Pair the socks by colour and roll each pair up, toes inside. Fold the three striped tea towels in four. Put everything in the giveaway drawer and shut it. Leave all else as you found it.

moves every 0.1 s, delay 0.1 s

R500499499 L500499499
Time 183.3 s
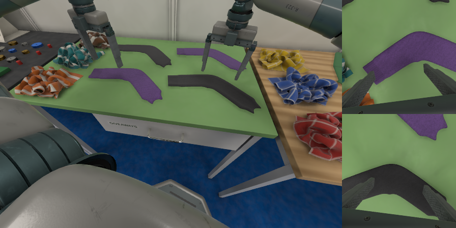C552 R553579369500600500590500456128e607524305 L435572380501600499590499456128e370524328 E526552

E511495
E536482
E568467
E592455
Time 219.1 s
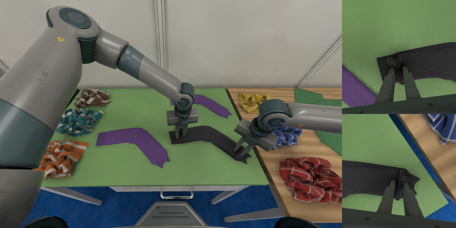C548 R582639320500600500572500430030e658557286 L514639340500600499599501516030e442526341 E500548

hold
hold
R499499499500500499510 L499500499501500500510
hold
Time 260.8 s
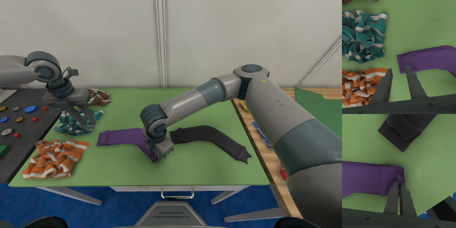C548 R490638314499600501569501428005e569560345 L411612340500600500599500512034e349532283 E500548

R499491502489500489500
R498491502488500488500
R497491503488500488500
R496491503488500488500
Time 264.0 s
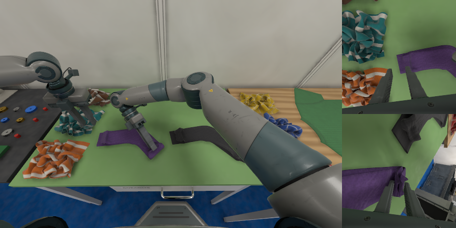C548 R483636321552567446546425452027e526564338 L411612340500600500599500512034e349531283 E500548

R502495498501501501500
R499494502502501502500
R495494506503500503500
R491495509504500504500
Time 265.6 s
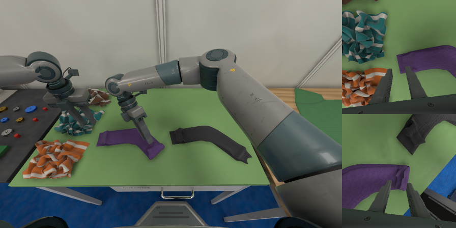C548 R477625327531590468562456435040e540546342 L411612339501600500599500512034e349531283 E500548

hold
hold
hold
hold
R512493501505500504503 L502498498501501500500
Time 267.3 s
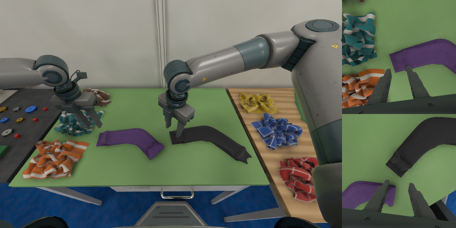C548 R509613331495600505571507430051e597530338 L419614337499600500600501499040e352529288 E500548

R555500497499500499500 L540504486501515502503
R559501496498500498500 L549505483501516502500
R560502495498500498503 L555506481501516503500e538487547
R561502494498500498500 L560507479501516503500e547486553
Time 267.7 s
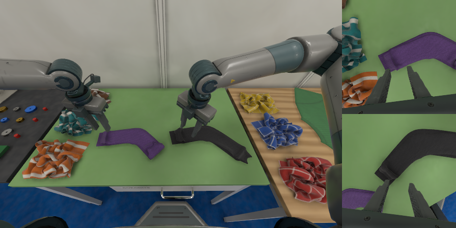C548 R526612331495600505571507430051e615531330 L431615332497600502598503483043e360526300 E500548

R560502493498500498500 L563507478501516502500e556487555
R559502493498500498500 L565509477500516502500
R557502493498500498500e546506462 L564509478500516502504
R553502493e543504461 L561510479500515502500
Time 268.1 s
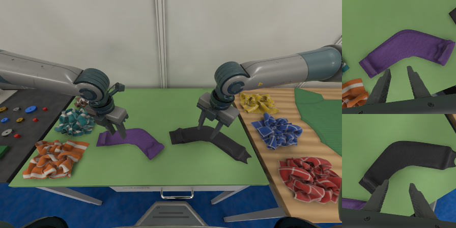C548 R545614329497600503571504430054e632534318 L451618326494600504594507466043e378523318 E500548

R549502493499500498503 L558510481501515502500
R544502493499500498500 L551509483501516502500
R539502493499500498500 L544509486501516502500
R534502492499500498500 L536509490501514501500
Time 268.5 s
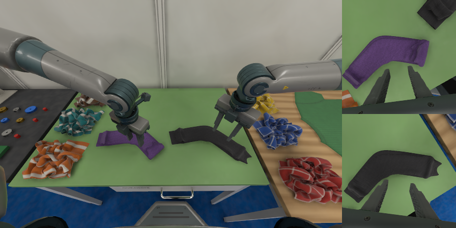C548 R560615328498600501571502430057e644535307 L468621321491599506586511450047e399522331 E500548

R529503492 L531510492501511501500
R526503492 L526511493501509501500
R523503492 L523511494502509502500e537505514
R521503492 L521511496502509502500e536503511
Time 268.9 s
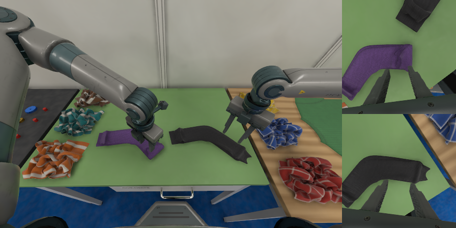C548 R570616326499600501572501430057e651538298 L479625319490599508579513440047e412524337 E500548

R519503491 L518511496502509502500e534505509
R516503491 L516511497502509502500e529508508
R513503491 L512511498502508502500
L508508498
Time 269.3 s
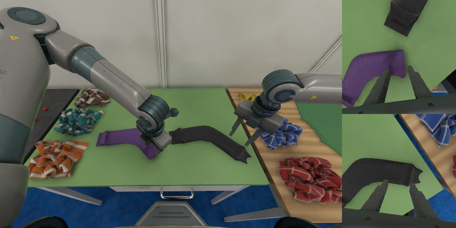C548 R576617323500600501572501430057e655540292 L485628318488599511572516433047e422526340 E500548

L504504499501503500500
R501499498 L501501499
hold
hold
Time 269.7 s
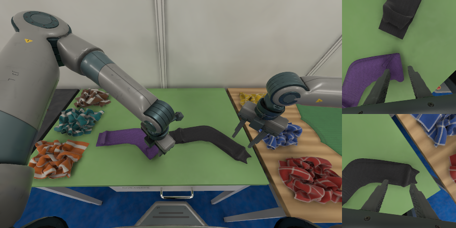C548 R578618322500600501572501430057e656540290 L486630318488598513569517430047e424527340 E500548

R499499499
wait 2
R498499499 L498499499
R497499499 L497500499
hold
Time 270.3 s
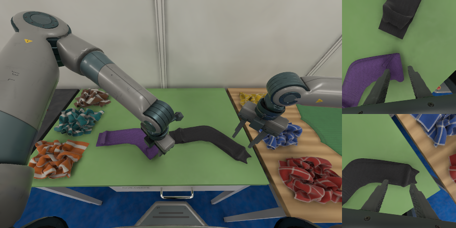C548 R577618322500600501572501430057e656540291 L486630318488599513569517430047e424527340 E500548

hold
hold
L499499499
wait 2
L500502498
L502505497500500501500
L502508496
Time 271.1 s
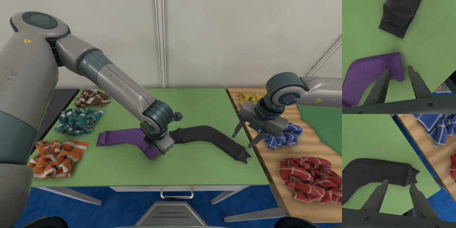C548 R577618322500600501572501430057e656540291 L486630318488599513569517430047e424528340 E500548

L502509497501500501500
L500510498
L499510500
L497511501500500500500
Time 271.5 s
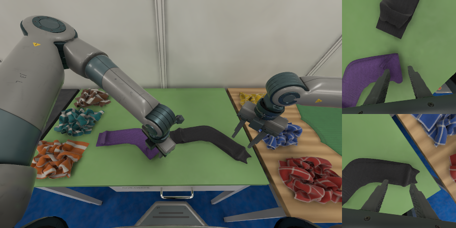C548 R577618322500600501572501430057e655540291 L486633317487598513569518430047e427530341 E500548

L496512502
L496511502
L497510502
L498508501
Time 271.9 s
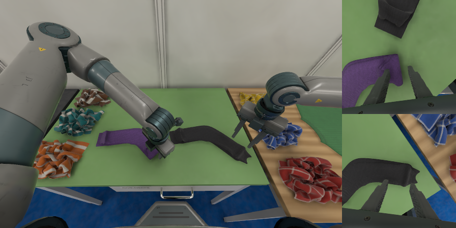C548 R577618322500600501572501430057e656540291 L486637318487598513569518430047e426534342 E500548

L499506500
L499504499
L499503499
hold
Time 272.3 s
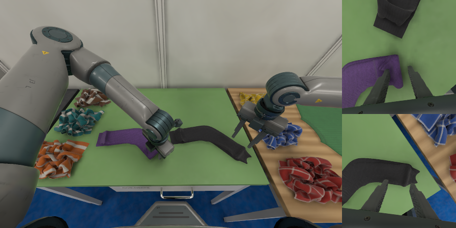C548 R577618322500600501572501430057e656540291 L485640318487598513569518430047e426535342 E500548

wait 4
L499501499
L499502499
hold
L499502499500500500492
L498502500501500501500
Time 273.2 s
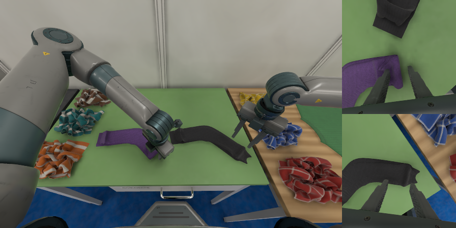C548 R577618322500600501572501430057e656540291 L485640318487598513569518430039e426536342 E500548

L497501501503500502493
L496500503505500504500
L495500503506500505493
L494500504506500506500
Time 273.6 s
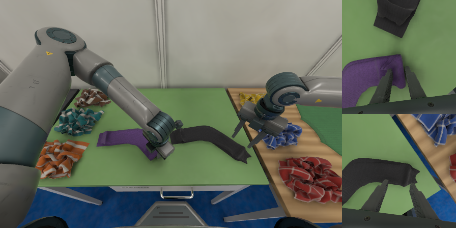C548 R577618322500600501572501430057e655540291 L485640319484597517569523431025e429535343 E500548

L495500503506500506491
L495500504505500505490
L496499503503500503494
L495499503
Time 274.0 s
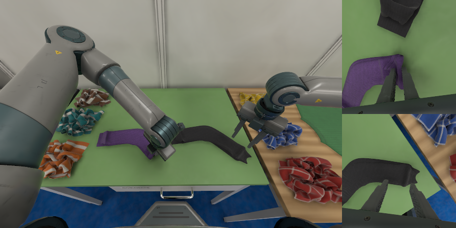C548 R577618322500600501572501430057e655540291 L483640320478595522567531432012e434534343 E500548

L495499503500500500494
L496499502500500500494
hold
hold
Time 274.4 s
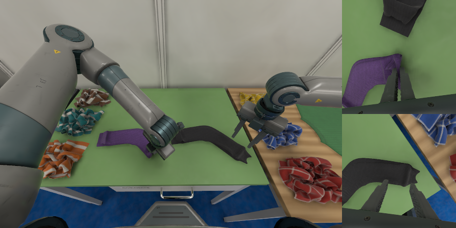C548 R577618322500600501572501430057e655540291 L482640321478595522567531432007e433534343 E500548

L499501499
hold
hold
hold
L499501500
hold
hold
hold
L499501499
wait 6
L499499499496500495500
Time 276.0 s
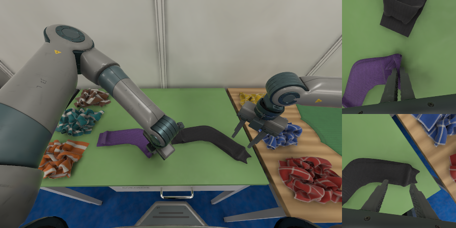C548 R577618322500600501572501430057e655540291 L482640321478595522567531432007e433534343 E500548

L499496499492499491500
L498494500488499488500
L498493500487500486500
L498493500487500486500
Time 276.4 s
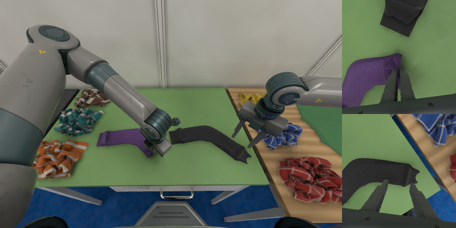C548 R577618322500600501572501430057e655540291 L482639321486598514570520431007e424534342 E500548

L498493500487500486500
L498492501487499486500
L496492502487499486500
L495491503487499486500
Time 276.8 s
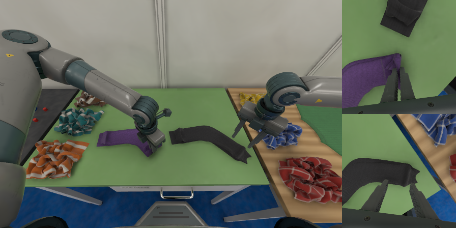C548 R577618322500600501572501430057e656540291 L482636321503600497571496430007e402536335 E500548

L495490504487499486500
L494490504487499486500
L494491505487499486500
L494492504487499486500
